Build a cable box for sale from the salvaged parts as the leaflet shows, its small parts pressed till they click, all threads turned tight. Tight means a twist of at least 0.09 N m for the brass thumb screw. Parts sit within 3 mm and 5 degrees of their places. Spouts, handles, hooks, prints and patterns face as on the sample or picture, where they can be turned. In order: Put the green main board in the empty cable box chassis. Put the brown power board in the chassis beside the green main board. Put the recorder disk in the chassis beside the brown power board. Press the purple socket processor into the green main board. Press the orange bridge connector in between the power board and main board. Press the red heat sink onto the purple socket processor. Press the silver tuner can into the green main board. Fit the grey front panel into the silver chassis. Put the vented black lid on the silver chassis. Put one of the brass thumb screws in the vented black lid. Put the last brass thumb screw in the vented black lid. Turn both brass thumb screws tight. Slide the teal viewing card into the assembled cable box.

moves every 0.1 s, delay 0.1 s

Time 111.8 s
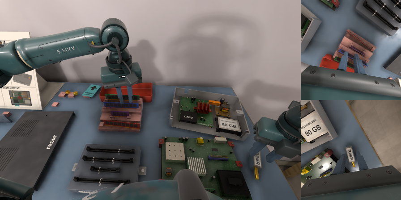C544 R580603294501600500591499458032e630528244 L479585336500600500404500474019e407540315

R499515499
R500509499
hold
hold
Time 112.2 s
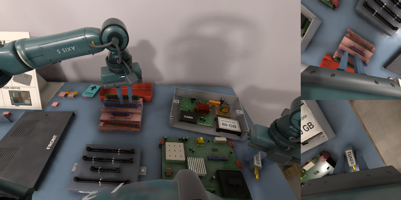C544 R579608294501600500590499457032e630530245 L479585336500600500404500474019e407540315

R500500500501501500477
hold
R500500501500500500500
hold
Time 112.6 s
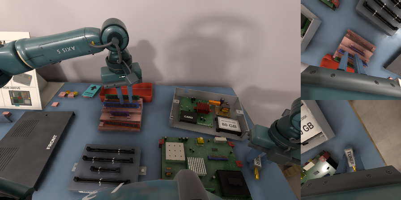C544 R579608294501600500590499457019e630530244 L479585336500600500404500474019e407540315

R500500500
hold
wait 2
R499485501500501500500
R497470503500505500500e498486498
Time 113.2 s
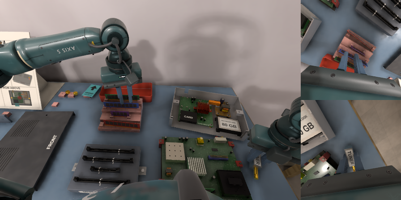C544 R579607294501600500590499457018e630529244 L479586336500600500404500474019e407540315

R488464512500518500500 Le498497499
R478467521499532500500
R471478528499542500500
R468490531500547501500
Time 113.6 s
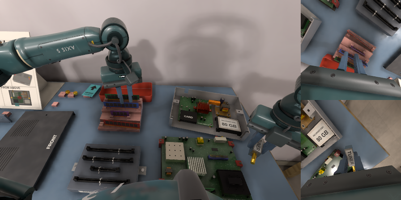C544 R573592301501600500570499428018e624520254 L479585336500600500404500474019e407540315

R467495533500550501500e473487540
R467496533500550500500e469487539
R467496533500550500500e469489534
R469497533500550500500e468492531
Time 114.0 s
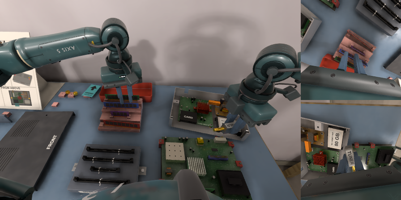C544 R558590316501600499502499400018e611515271 L479586336500600500404500474019e407540315

R473498535501550500500e468495528
R475500536501550500500e467497526
R478501537500550500500e467500524
R481502539500550500500e466502522
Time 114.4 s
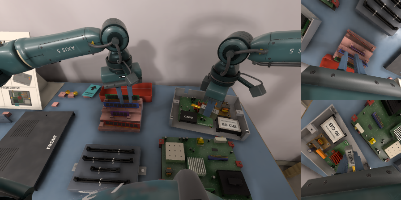C544 R546589331500600499432499427018e596514283 L479586336500600500404500474019e407540315

R484504540500549500500e466505520
R486505540500549500500e466508519
R488507538500546500500
R490509533501540500500
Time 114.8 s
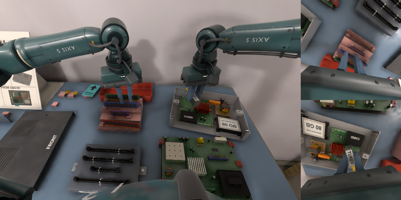C544 R539591349500600499400500493018e580518292 L479585336500600500404500474019e407540315

R494512520501524499500
R499513507500509500500
R501509501
hold
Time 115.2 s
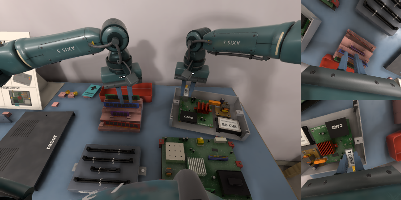C544 R537596356499600500403500524018e575522295 L479586336500600500404500474019e407540315

hold
hold
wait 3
R502504501501500498500
R504508502501500497500
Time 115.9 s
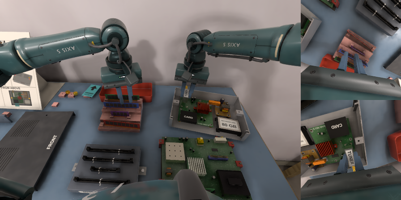C544 R537597356500600500403500523018e575522295 L479586336500600500404500474019e407540315

R502509502
R501508501500501499500
hold
R500501500
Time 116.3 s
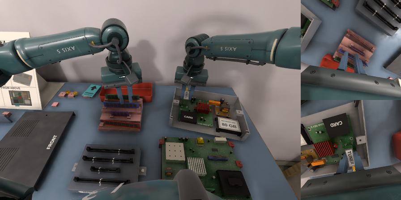C544 R538600357503600500403502524018e574524295 L479586336500600500404500474019e407540315

hold
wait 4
R500501500500499500500
R500503500
R499506500
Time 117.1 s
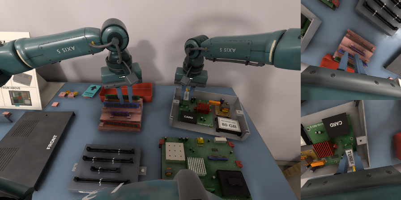C544 R538601357503600500403502523018e574524295 L479586336500600500404500474019e407540315

R499509500
R500511499
R500511499
R500513500
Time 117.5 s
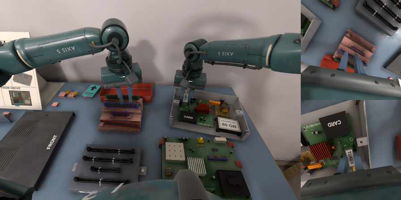C544 R538603357502600500403502523018e574526296 L479586336500600500404500474019e407540315

R500516500
R500517500501500499500
L500501502
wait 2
R500509500
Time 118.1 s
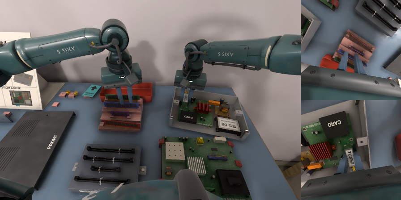C544 R538603358502600500403501523018e574527297 L479586336500600501404500474019e407540316

R500502500
R500500500
R500500500501500499510
R500500500501500499507
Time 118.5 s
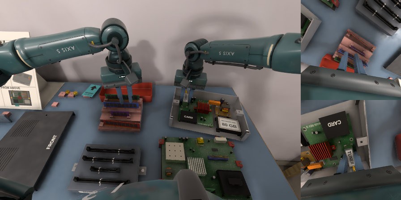C544 R538603357502600500403502523025e574526296 L479585336500600500404500474019e407540315

hold
R500500501500500500500
R500497500 L498500500
R500484499 L488498500500497500500
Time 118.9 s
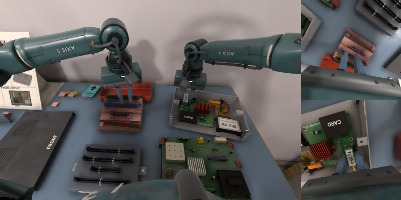C544 R538603357502600501403502523025e574526296 L478585336500600500404500474019e406540315

R502468497500498500540 L474495499500492500500
R509459487500491500540 L458498499500487500500
R518461475500483500540 L447502499500484500500
R528481463500474500535e542475474 L443504499500483500500
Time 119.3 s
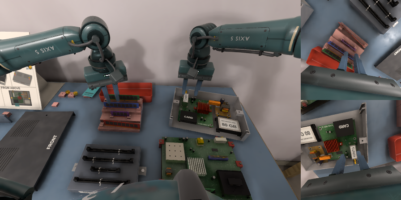C544 R542587351502600501401502510044e582515290 L461585335500600500410500457019e393540305

R533503454500468500500 L442505499500483500500
R536513451500466500500 L441505499499482500500
R537513452499466500500 L441504499499482500500
R539509452499465500500 L442505499500483500500
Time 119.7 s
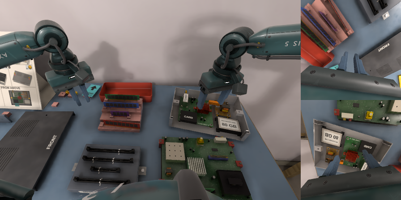C544 R557590330501600502408502461070e604512276 L435587335500600500425500434019e378541286

R542504453499464500500 L441505499500483501500
R544497455499464500500e540504450 L442504499500483501500
R545491457499464500500 L441504499500484500500
R545484460499465499500 L441504499500485500500
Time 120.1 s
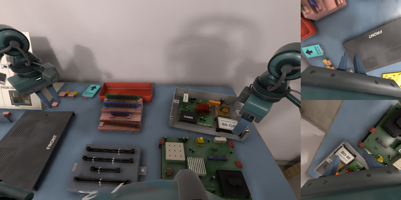C544 R576589310500600502442501418070e622515254 L409589334500600500444500417019e371540269

R546480463499466499500 L441503499500485500500
R547477465499467499500 L442503499500485500500
R545478467499469499500 L442503499500485501500e496500484
R537491472499474499500 L441504499500486501500e497502488
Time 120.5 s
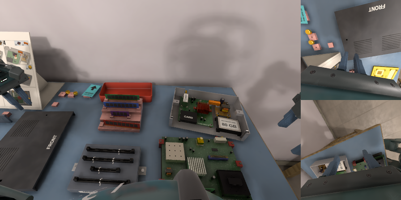C544 R595580295500600501488501401070e632523229 L383590334501600499465500406019e368538260

R528506479499480499500 L441504499500486500500e498502493
R516514489499489499500 L442503499500486500500
R506516497 L444503500500487501500
R501510501 L451503500500489501500
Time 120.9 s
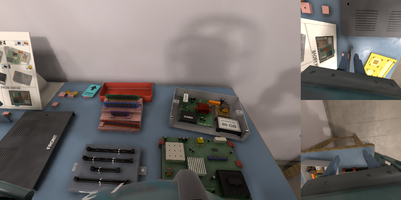C544 R603584289500600501508501400070e634530220 L357591333501600499485499401019e368539258

L461504500500491501500
R500500500 L476508500501495501500
L489511501501498500500
L497508501500499500500
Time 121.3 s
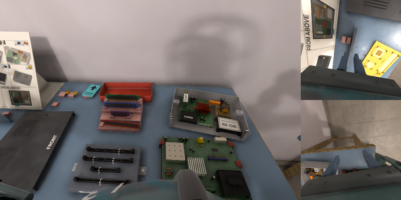C544 R602585289500600500507500400070e634530221 L345595332501600500494500400019e369539261

hold
hold
hold
hold
hold
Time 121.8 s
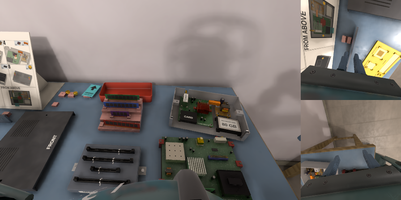C544 R602585289500600500507500400070e634530221 L345595333500600500495500400019e369539261

hold
L496507494500500501500
L493514490
L495517493499500501500
L498516498
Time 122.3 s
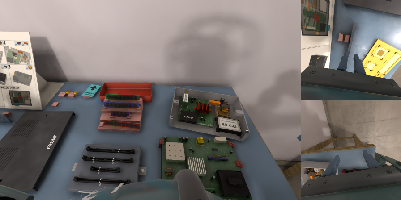C544 R602585289500600501507500400070e634530221 L343600330499600500495500400019e368539259

L499512499499500500481
L499512499499500500500
hold
hold
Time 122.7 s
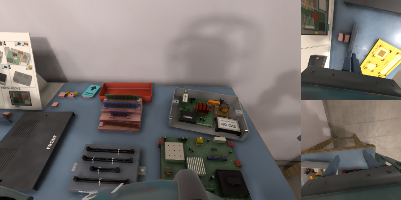C544 R602585289500600501507501400070e633530221 L342600330499600501495501400000e368539259

hold
hold
hold
L500506501499500500518
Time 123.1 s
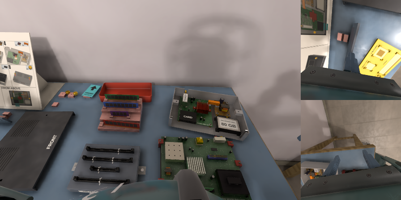C544 R602585289500600501507501400070e633530221 L342600330499600500495500400000e368539259

L500500500500500500500
L500493501
R500500500 L500487501499500500500
L500486500
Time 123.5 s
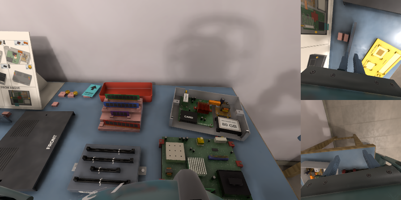C544 R603585289500600500507500400070e634530221 L343597330499600500495499400018e368538258

L500490501
hold
L500499500
hold
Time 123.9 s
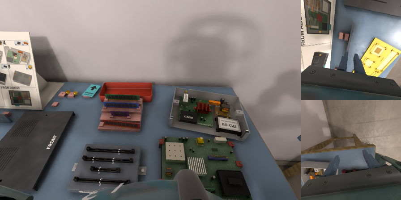C544 R603585289500600500507500400070e634530221 L343594330499600499495499400018e368538258

hold
hold
hold
L500500500
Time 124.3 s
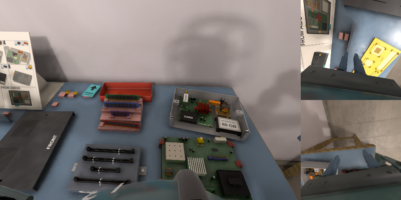C544 R603585289500600500507500400070e634530221 L343594330499600499495499400018e368538258

hold
hold
L504506505
L507513509
L506516507500500499500
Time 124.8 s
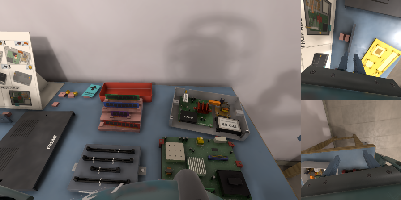C544 R603585289500600500507500400070e634530221 L345597332499600499495499400018e368539260

L502516502
L500515501500500500500
L500512501
L501507500
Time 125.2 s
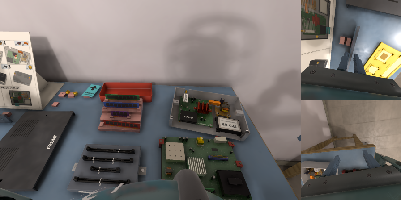C544 R603585289500600500507500400070e634530221 L345603332499600499495499400018e369539261

hold
hold
L499500500500500500482
hold
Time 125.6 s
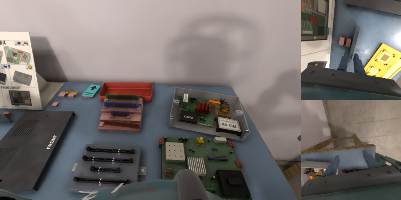C544 R603585289500600500507500400070e634530221 L345604332499600499495499400017e369539261

hold
hold
hold
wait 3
L502484500
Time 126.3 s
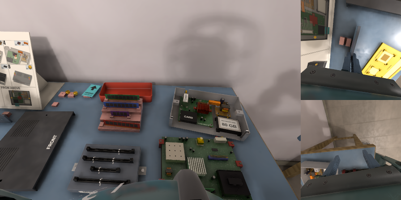C544 R603585289500600500507500400070e634530221 L345604332499600499495499400005e369539261

L507467499
L522460498500501500500e498500491
L539464497e497502490
L551477496499501500500
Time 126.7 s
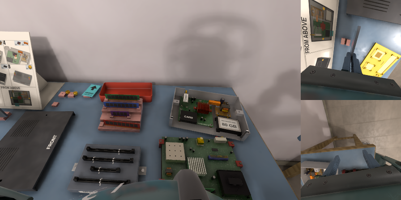C544 R603585289500600500507500400070e634530221 L352590332499600499494499400005e368539257

L559492495499502499500
L562499495499502499500
L564500496500502499500
L564501496500502499500
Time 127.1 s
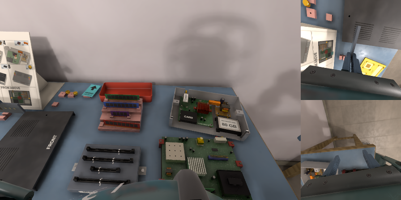C544 R603585289501600500507500400070e634530221 L377586330499600499492499400005e368538256

L564501495499502499500
L563500495499502499500
L563500496
L564500496500502500500
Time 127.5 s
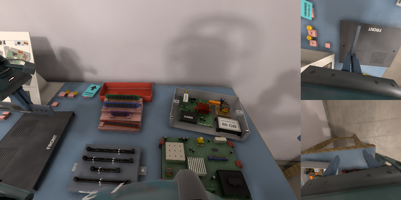C544 R603585289501600500507500400070e634530221 L405586328499600499489499401005e369539264

L563500495
L562500495500502499500e514502542
Re500502500 L562500496499502499500e520499545
L562500496e526499549
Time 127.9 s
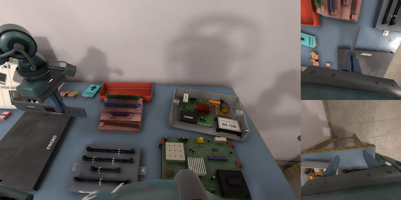C544 R603585289501600500507500400070e634531221 L433586326499600499486499401005e376540283

L562499496500501500500
L562499495500502500500
L561499496500502499500
L562499497
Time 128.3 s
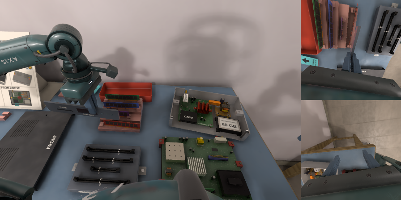C544 R603585289501600500507500400070e634530221 L461586324499600499483499401005e392540304

L562499496500501499500
L562500496500502500500e556497535
L562499496e560495528
L562499496501501499500e561497522
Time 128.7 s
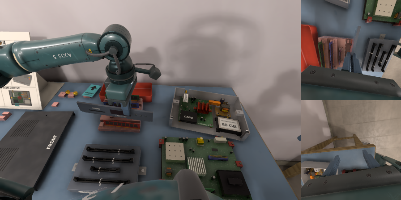C544 R603585289501600500507500400070e634531221 L489586323499600499481499402005e417540320

Re500500499 L562499496501502499500e560497516
L562499496
L562499497500501500500
L562499497500501499500
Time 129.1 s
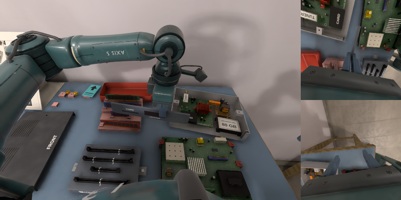C544 R602585289501600500507500400070e634530221 L516585320499600499480499402005e445538325

L562499497500502499500
L562499497
L560499497501501499500
L554501498501501499500
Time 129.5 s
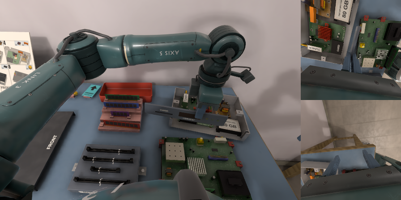C544 R602585289501600500507500400070e634530221 L544585319499600499478499402005e472537320

L543503499
L525509500500501499500
L510513501
L502509502
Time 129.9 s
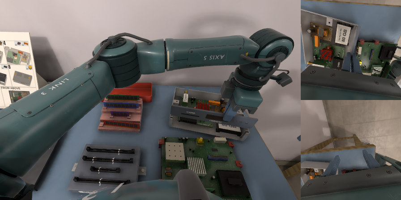C544 R602585289500600500507500400070e633530221 L559588318500600499477499403005e484538315

hold
L500500501
hold
hold
hold
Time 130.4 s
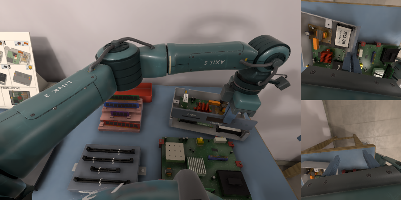C544 R603585289500600500507500400070e634530221 L560589318500600499477500403005e484538315

hold
L499503500501500501500
L499506500502501502500
L499508499
L500509500500500501500
L500513500
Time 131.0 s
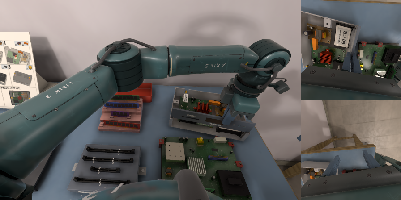C544 R603585289500600500507500400070e634530221 L559592318499600501476501403005e485540314

L500517500
L500521501
L500522502
L499522502
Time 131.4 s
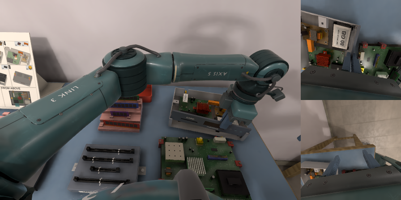C544 R603585289500600501507501400070e634530221 L559597318495600502476501403005e487541313

L499526502
hold
L501502503500500500500
hold
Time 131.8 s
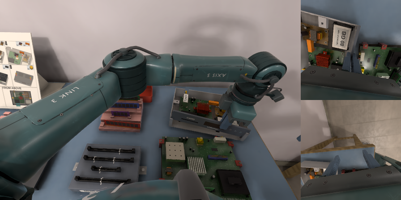C544 R603585289501600501507501400070e634531222 L560597318496600503476502403005e487541314

L501502502
R500499500
hold
hold
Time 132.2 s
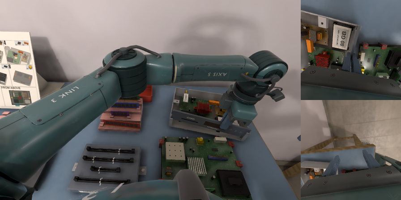C544 R603585289500600501507500400070e634530221 L560597318495600502476501403005e487541313

L501502503500500498500
L501503504499500496500
L500503504
L499503503499500495500
hold
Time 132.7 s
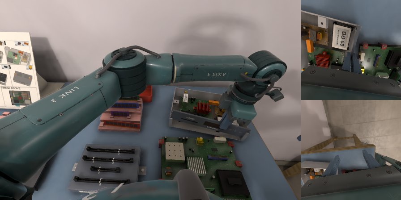C544 R602585289500600501507501400070e633530221 L559597318495600502476500403005e486541314

L499503502
L500503501
L501503501
hold
L502504502
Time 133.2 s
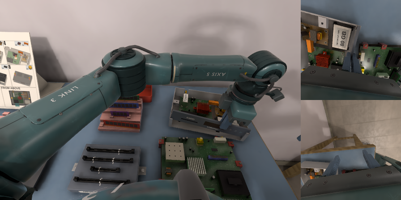C544 R602585289500600500507500400070e634530221 L560597318496600502476501403005e486541313

L501504503
L501504504
L500506504
L500510504
L500514503
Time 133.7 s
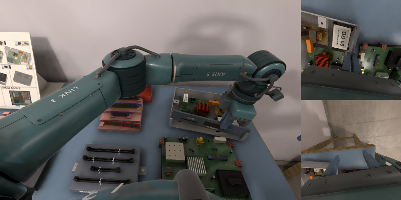C544 R603585289500600501507501400070e634530221 L560597318496600502476500403005e486542314

L500518503
L500522503
L500525503
L500526503
